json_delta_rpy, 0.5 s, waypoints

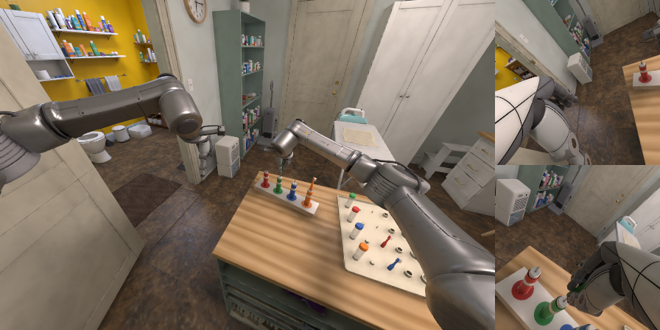R 790 -227 180, 4 -3 -100, 89 -45 5, 3, tips 17 40 134, 25 57 135, 7 60 135, -11 46 60. L 639 93 337, 0 0 -100, -100 0 0, 104, tips 9 10 133, 25 -112 135, 6 -113 135, -11 -113 131. Base. Camera 146 -8 662, 82 -7 -57, -8 -100 0

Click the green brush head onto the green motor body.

{"right": {"position": {"x": -0.4, "y": 0.1, "z": -1.9}, "rotation": {"roll": 0.1, "pitch": -0.2, "yaw": 0.0}, "grip": 0.00, "thumb": {"thumb_x": -2.0, "thumb_y": 12.0, "thumb_z": -4.0}, "index": {"index_x": -1.0, "index_y": -3.0, "index_z": -2.0}, "middle": {"middle_x": -0.8, "middle_y": -9.6, "middle_z": -4.6}, "ring": {"ring_x": 0.0, "ring_y": -0.2, "ring_z": 0.2}}, "left": {"position": {"x": -0.1, "y": -0.3, "z": 0.1}, "rotation": {"roll": 0.0, "pitch": -0.1, "yaw": 0.0}}, "base": {"forward": 0.1, "left": -0.1, "turn_left": 0.0}}
